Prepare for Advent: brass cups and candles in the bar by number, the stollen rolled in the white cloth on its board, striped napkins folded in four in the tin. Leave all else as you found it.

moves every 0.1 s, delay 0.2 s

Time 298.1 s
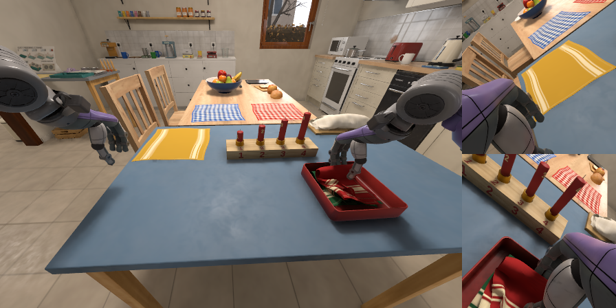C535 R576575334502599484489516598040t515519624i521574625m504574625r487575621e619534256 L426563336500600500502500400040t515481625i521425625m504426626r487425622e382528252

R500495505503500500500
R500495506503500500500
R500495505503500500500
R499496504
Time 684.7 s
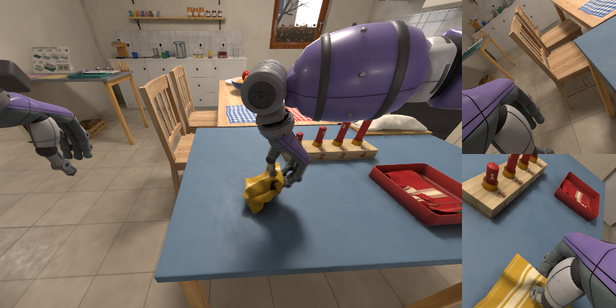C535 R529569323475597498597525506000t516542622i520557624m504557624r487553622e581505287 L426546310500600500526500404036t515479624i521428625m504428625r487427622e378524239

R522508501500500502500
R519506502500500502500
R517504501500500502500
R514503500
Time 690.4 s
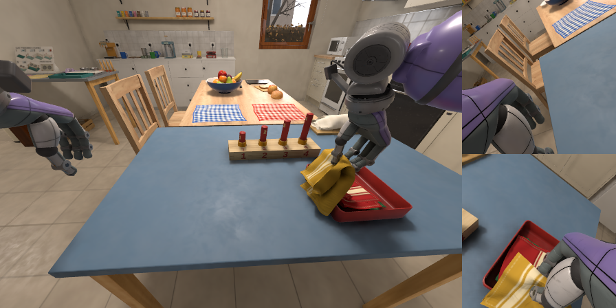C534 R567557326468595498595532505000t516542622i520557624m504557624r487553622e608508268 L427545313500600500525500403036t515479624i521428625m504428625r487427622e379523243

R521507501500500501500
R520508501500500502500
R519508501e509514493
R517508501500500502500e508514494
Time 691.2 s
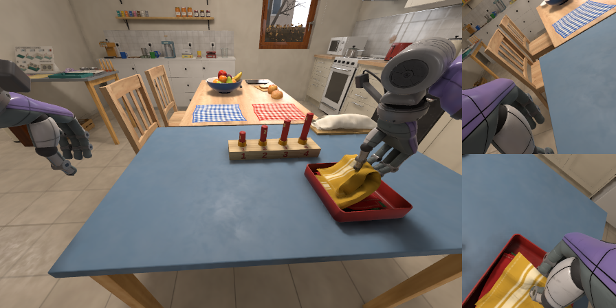C534 R583562327463593498593537505000t516542622i520557624m504557624r487553622e615515261 L427545313500600500525500403036t515479624i521428625m504428625r487427622e379523243

R503502500
hold
hold
hold
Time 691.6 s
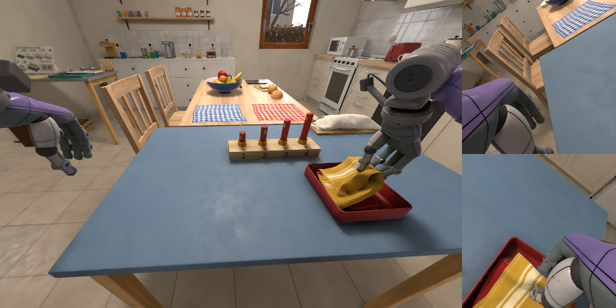C534 R585564327463593499593537504000t516542622i520557624m504557624r487553622e615516261 L427545313500600500525500403036t515479624i521428625m504428625r487427622e379523243

R501502501
R502506502
R503509502
R503510502
R503508502
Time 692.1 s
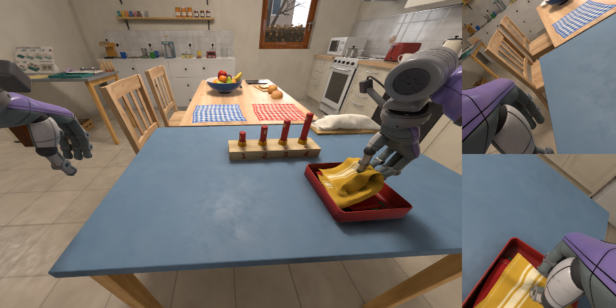C534 R585566328463593498593537504000t516542622i520557624m504557624r487553622e615516261 L427545313500600500525500403036t515479624i521428625m504428625r487427622e379523243

R502506501
R501503501
hold
R500500500
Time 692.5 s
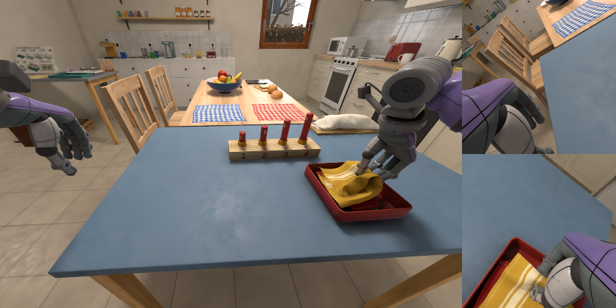C534 R586568328463593498593537504000t516542622i520557624m504557624r487553622e615517261 L427545313500600500525500403036t515479624i521428625m504428625r487427622e379523243

hold
Ri500492498
R500500500500499501500t500502499i500498499m500502500r500505500
Rt500487502i500510501m500512501r500511500
R501500500500500500500t499478502i500518500m500514500r500522500
Rt499478502i500517501m500514501r500517500
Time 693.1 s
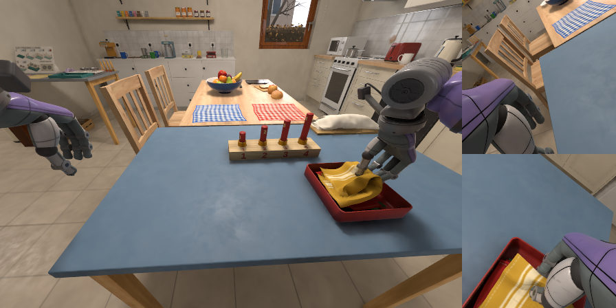C534 R586568328462593498593538505001t516541622i521557625m504558625r487556622e615518261 L427545313500600500525500403036t515479624i521428625m504428625r487427622e379523243

R500500500m500509500
Rr500504500
hold
Rr500501500
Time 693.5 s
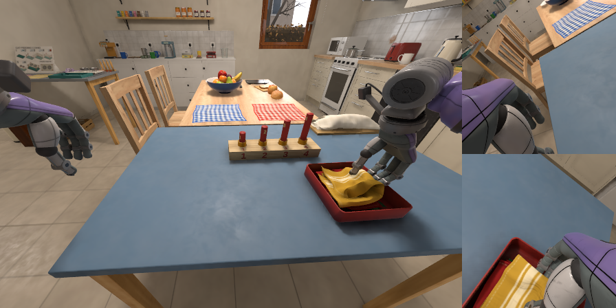C534 R586568328463593498593537505040t515519624i521575625m504574625r487575622e615518261 L427545313500600500525500403036t515479624i521428625m504428625r487427622e379523243

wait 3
R500499500
R501498500
R501497500
R502498500
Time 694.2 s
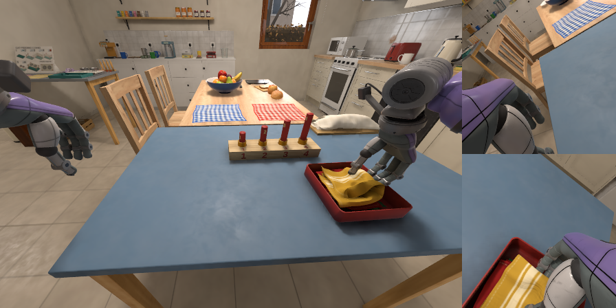C534 R586568328463593498593537505042t515518624i521575626m504575625r487576622e615517261 L427545313500600500525500403036t515479624i521428625m504428625r487427622e379523243

R503498500
R505498501
R506497501
R507497500
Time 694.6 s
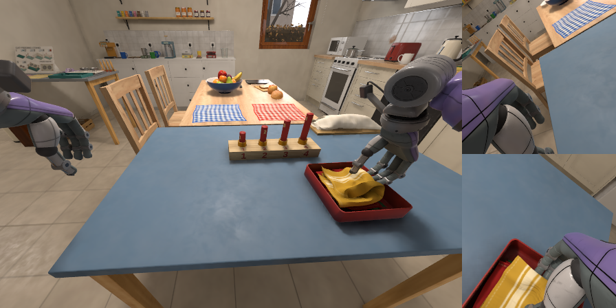C534 R587567328463593498593537505042t515518624i521575626m504575625r487576622e616517260 L427545313500600500525500403036t515479624i521428625m504428625r487427622e379523243

R508496500
R510495500
R510494501
R511492501
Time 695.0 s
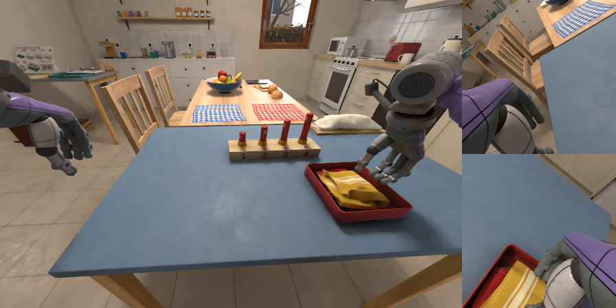C534 R590566328463593498593537504042t515518624i521575626m504575625r487576622e616517259 L427545313500600500525500403036t515479624i521428625m504428625r487427622e379523243

R510490501
R506493500
hold
R500500500
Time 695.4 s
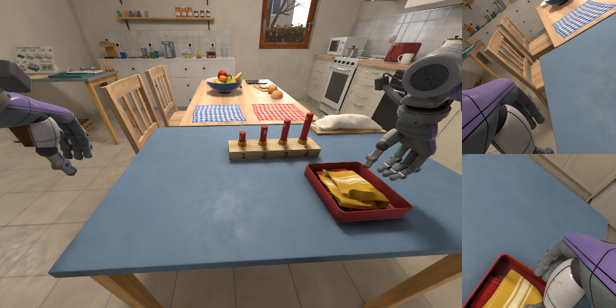C534 R595562329463593498593537505042t515518624i521575626m504575625r487576622e617517258 L427545313500600500525500403036t515479624i521428625m504428625r487427622e379523243

hold
Rt500498500i500503500m500503500r500503500
R501497500500498499500t500492500i500509500m500508500r500508500
R501493500500495498500t500487500i500514500m500513500r500513500
R502489499501491497500t501484500i500516500m500516500r500516500
R502487499501488496500
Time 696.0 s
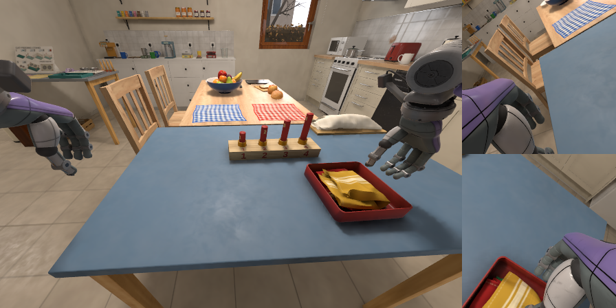C534 R595561329464593498593537506052t514513624i521581626m504581625r487581622e617517258 L427545313500600500525500403036t515479624i521428625m504428625r487427622e379523243

R502483498501485494500m500506500
R501481497501484493500
R500482496502482494500t500499500e503501495
R499486496502482495500e504506495
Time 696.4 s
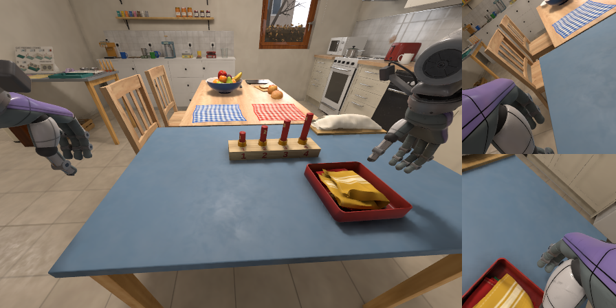C534 R596555328471595493592530524079t515500624i521594626m504594625r487595622e617515257 L427545313500600500525500403036t515479624i521428625m504428625r487427622e379523243

R498490496502481496500e505507493
R497492496503481496500e505506492
R497492496503482497500e506508491
R496493495503482497500
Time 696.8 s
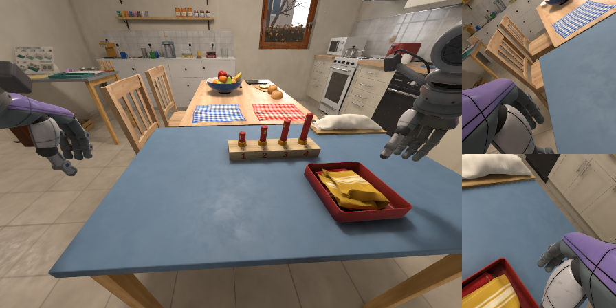C534 R596550326480597489585523548080t515499624i521594626m504594625r487595622e619518254 L427545313500600500525500403036t515479624i521428625m504428625r487427622e379523243

R496493495503481497500
R495494495503481496500
R495494495503481497500
R496495495503481497500
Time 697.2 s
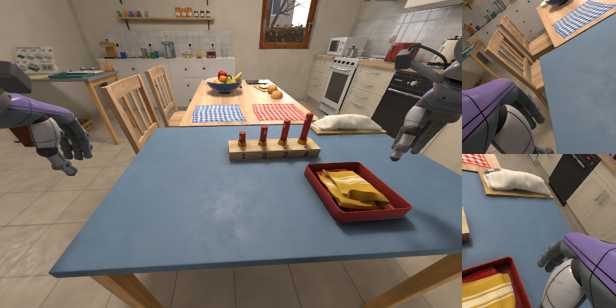C534 R595547324488599490570516570080t515499624i521594626m504594625r487595622e621520250 L427545313500600500525500403036t515479624i521428625m504428625r487427622e379523243

R496495495503481497500
R496496495503481497500
R495496494503482498500
R495496494503481499500e506509487
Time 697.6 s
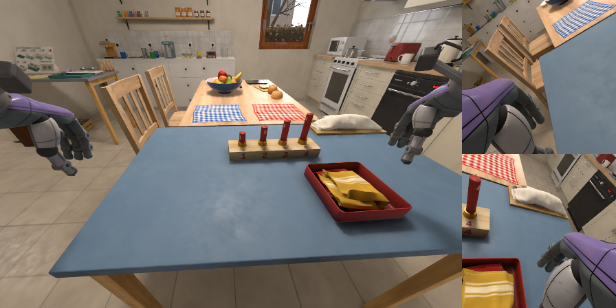C534 R593545322495600492549510587080t515499624i521594626m504594625r487595622e623522245 L427545313500600500525500403036t515479624i521428625m504428625r487427622e379523243

R495496494504481500500e505509487
R496497494504481500500
R496498494503482500500
R496498495502483499500
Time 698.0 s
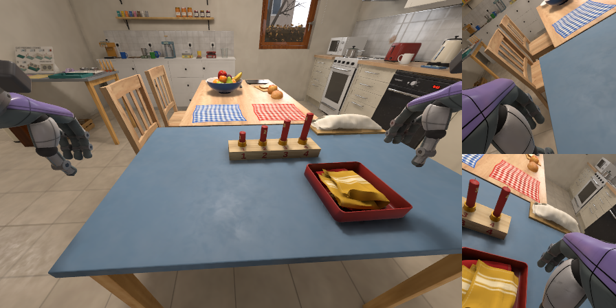C534 R591543320499600496525504597080t515499624i521594626m504594625r487595622e625525240 L427545313500600500525500403036t515479624i521428625m504428625r487427622e379523243

R496499496502486499500
R497499497502489500500
R498500497501492501500
R499500499501495500500
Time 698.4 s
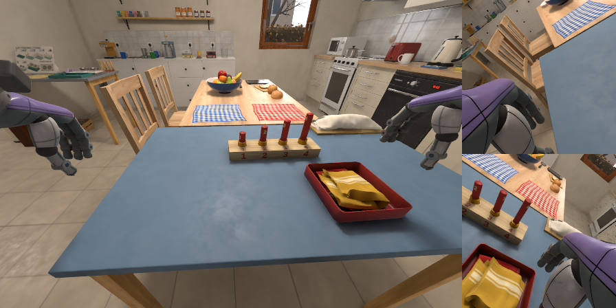C534 R589543318500600499502501600080t515499624i521594626m504594625r487595622e626526236 L427545313500600500525500403036t515479624i521428625m504428625r487427622e379523243

R499500499501497500500
hold
hold
hold
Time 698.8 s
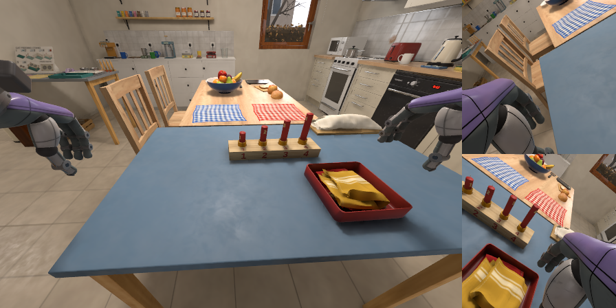C534 R589543318500600501495499600080t515499624i521594626m504594625r487595622e626527235 L427545313500600500525500403036t515479624i521428625m504428625r487427622e379523243

hold
hold
R501500500
hold
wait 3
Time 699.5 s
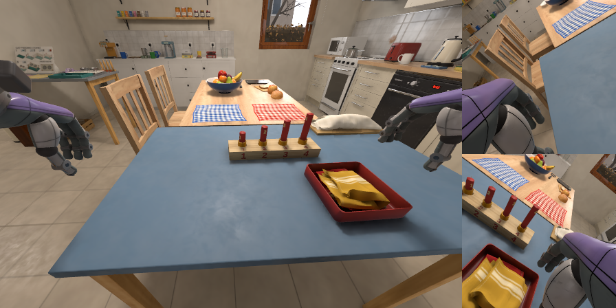C534 R589543317500600501495499600080t515499624i521594626m504594625r487595622e626527235 L427545313500600500525500403036t515479624i521428625m504428625r487427622e379523243

hold
hold
hold
hold
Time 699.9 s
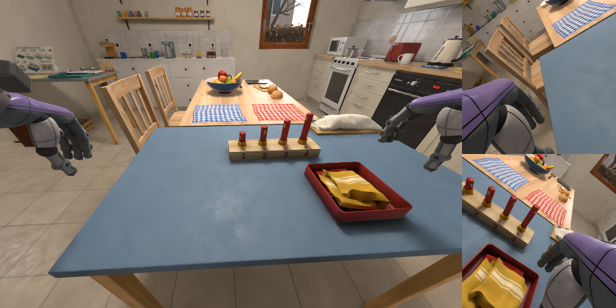C534 R589543317500600501495499600080t515499624i521594626m504594625r487595622e626527235 L427545313500600500525500403036t515479624i521428625m504428625r487427622e379523243

hold
hold
hold
hold
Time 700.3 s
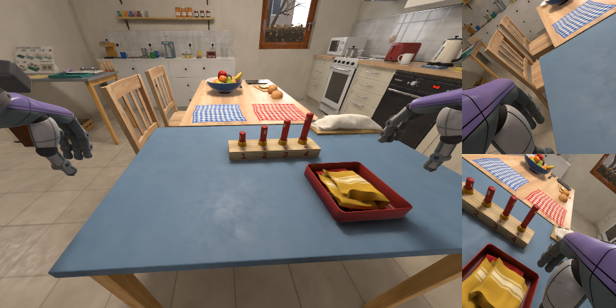C534 R589543317500600501495499600080t515499624i521594626m504594625r487595622e626527235 L427545313500600500525500403036t515479624i521428625m504428625r487427622e379523243

done
